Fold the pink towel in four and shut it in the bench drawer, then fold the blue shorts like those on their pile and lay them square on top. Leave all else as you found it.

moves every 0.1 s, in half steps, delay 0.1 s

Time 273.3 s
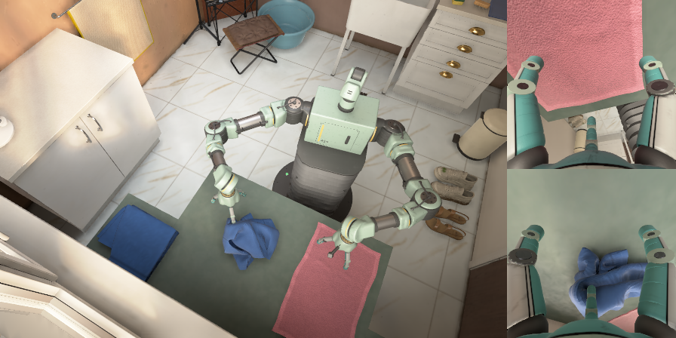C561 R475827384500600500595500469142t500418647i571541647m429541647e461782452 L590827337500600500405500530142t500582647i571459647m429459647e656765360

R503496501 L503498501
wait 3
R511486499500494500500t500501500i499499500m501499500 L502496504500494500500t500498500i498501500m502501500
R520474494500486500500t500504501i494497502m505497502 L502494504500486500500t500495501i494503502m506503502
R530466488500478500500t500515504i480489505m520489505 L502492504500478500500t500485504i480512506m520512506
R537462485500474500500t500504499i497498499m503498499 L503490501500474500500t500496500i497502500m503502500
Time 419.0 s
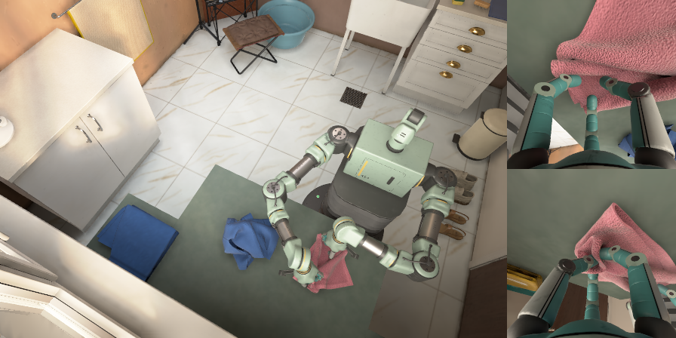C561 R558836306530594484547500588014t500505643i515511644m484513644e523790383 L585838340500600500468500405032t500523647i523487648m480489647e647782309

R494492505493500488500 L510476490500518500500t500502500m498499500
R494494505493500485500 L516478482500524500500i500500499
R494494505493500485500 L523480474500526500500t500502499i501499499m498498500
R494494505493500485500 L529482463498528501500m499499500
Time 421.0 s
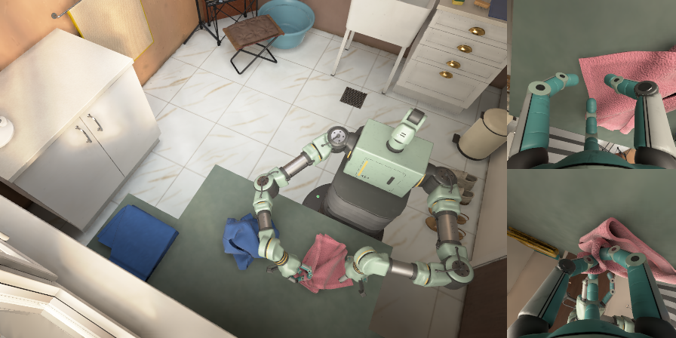C561 R552836308563570465548500588014t500505643i515511644m484513645e516806399 L600837310500600500413500451045t500530647i526485647m474485647e670774302

R498500504497500493500 L505522478500516500500
R500500503496500495500 L505520483
L504514492
L502514499
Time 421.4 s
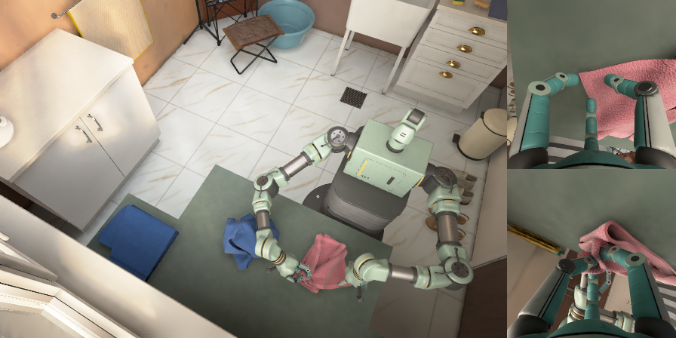C561 R551836309566566464548500588014t500505643i515511644m484513645e516807400 L600841307500600500409500458045t500530646i526485647m474484647e670776301

L501514502
L501516502
L501514502
hold
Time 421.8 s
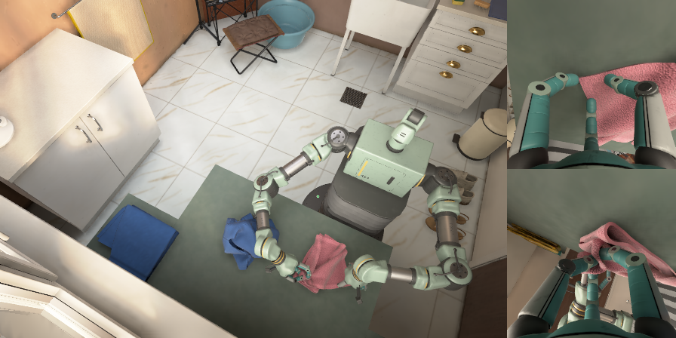C561 R551837309566566464548500588014t500505643i515511644m484513645e516807400 L600844307500600500409500458045t500530646i526485647m474485647e670778301

Lt500501500
Lm499500500
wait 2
Lt500496500i496503500m503503500
hold
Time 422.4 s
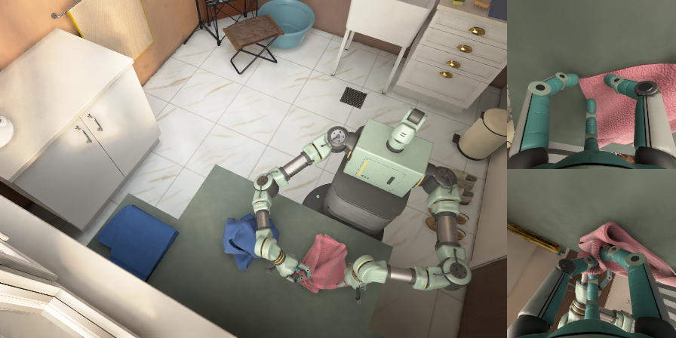C561 R551837309566566464548500588014t500505643i515511644m484513645e516807400 L600844307500600500409500458045t500530646i526484647m474484646e670778301

Li496503500
Lt500495500i496503500m504503500
Li496502500
Lt500495500i496502500m500501500
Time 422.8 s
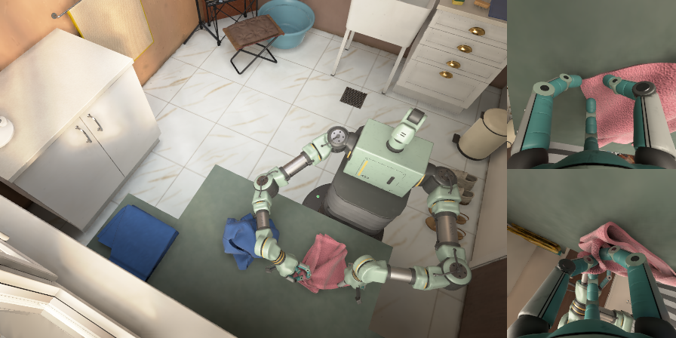C561 R551837309566566464548500588014t500505643i515511644m484513645e516807400 L600844307500600501409500458038t500527647i521488647m475484647e670778301

Lt500494500i495502500
Lt500494500i495502500
Lt500499499i495503500
L506504501499500498500i495503500
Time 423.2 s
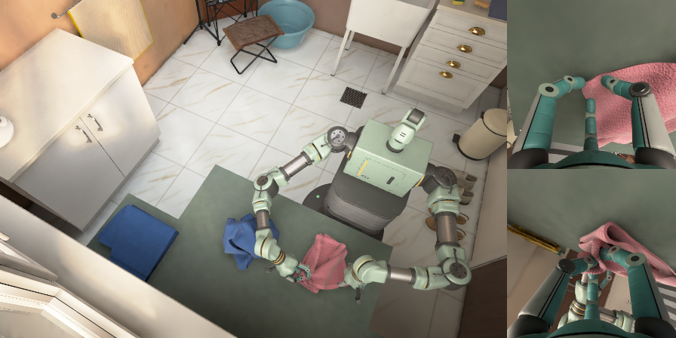C561 R551837309566566464548500588014t500505643i515511644m484513645e516807400 L600844307499600500409500458034t500525648i516490647m474483647e670778301

Li495503500
Li495503500
Lt500499500i495503500
Li495503500
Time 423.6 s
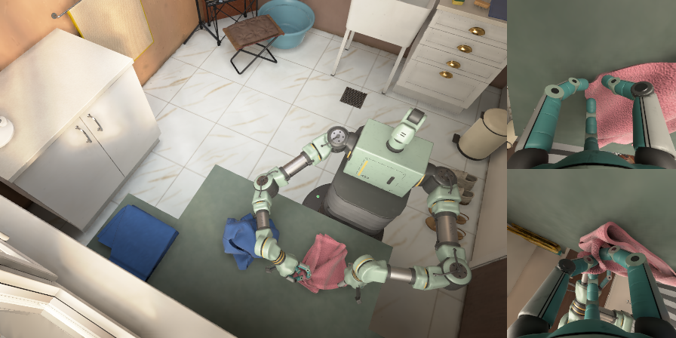C561 R551837309566566464548500588014t500505643i515511644m484513645e516807400 L600844307500600500409500459030t500526647i511493647m474484647e670778301

Li495503499
Lt500499500i494503499
Li495503499
Li495503500
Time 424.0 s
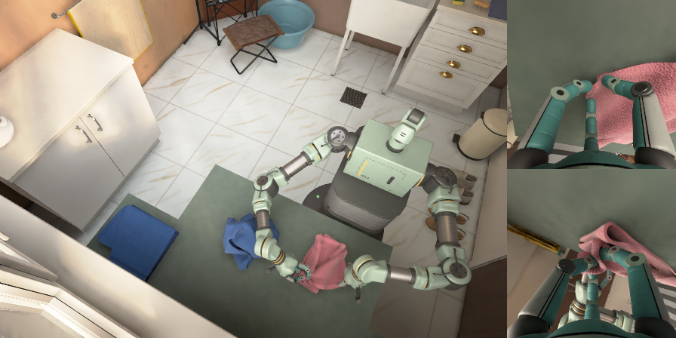C561 R551837309566566464548500588014t500505643i515511644m484513645e516807400 L600844307500600500409500459026t500526647i505497647m474484647e670778301

Li496503500
Lt500493498i494504496m507505498
Lt500482492i481511484m521513490
Lt500472486i472516472m533520480
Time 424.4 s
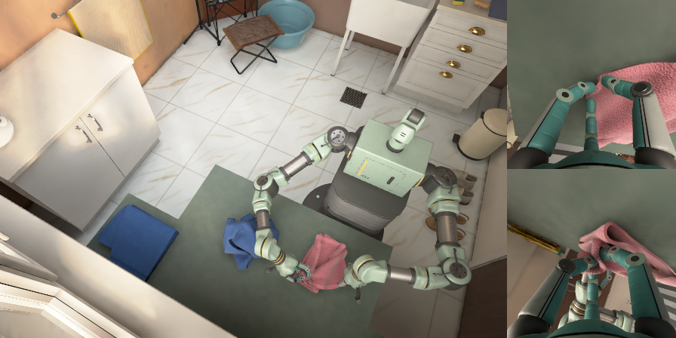C561 R551837309566566464548500588014t500505643i515511644m484513645e516807400 L600844307500600500409500459019t500524646i500500645m476486646e670778301

Lt500474486i474516472m531518479
L503498503i475515474
hold
hold
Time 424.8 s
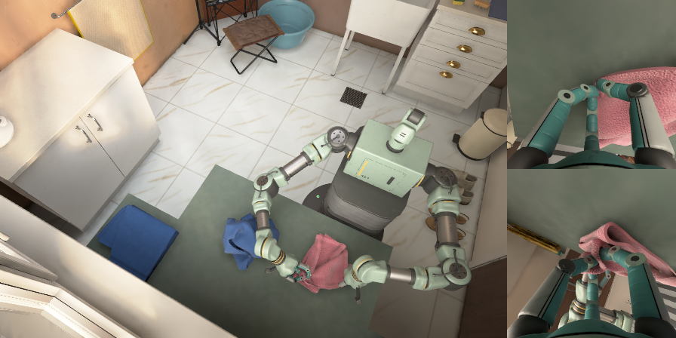C561 R551837309566566464548500588014t500505643i515511644m484513645e516807400 L600845307500600500409500458012t500516644i495503641m483492643e670778301

Lt500477487
hold
L503496503
L503488503
L502478506
L501468507i475515473
L498462510m529515480
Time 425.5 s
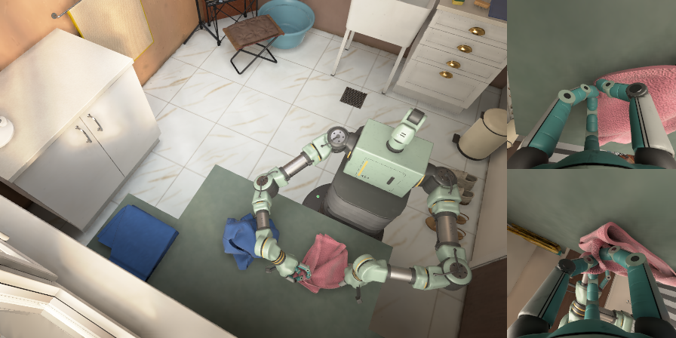C561 R551837309566566464548500588014t500505643i515511644m484513645e516807400 L600842307500600500409500458011t500516644i495502642m483492643e670777301

L496458514
L495456517
L495454519
L493454523499500498500
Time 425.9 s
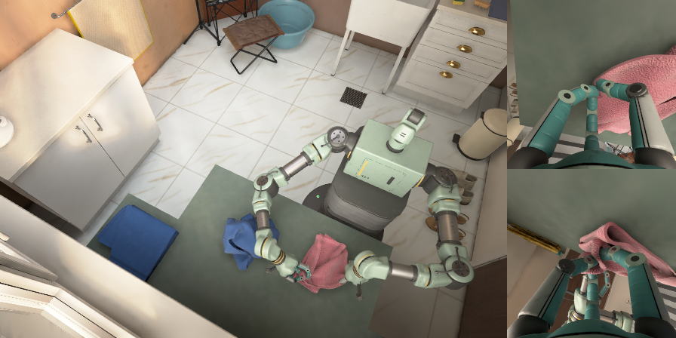C561 R551837309566566464548500588014t500505643i515511644m484513645e516807400 L600837309500600500409500458011t500516644i495502642m483492643e670774302

L491454528496500498500
L488452533495500497500
L486452540493500495500
L481452546493500495500e460472514
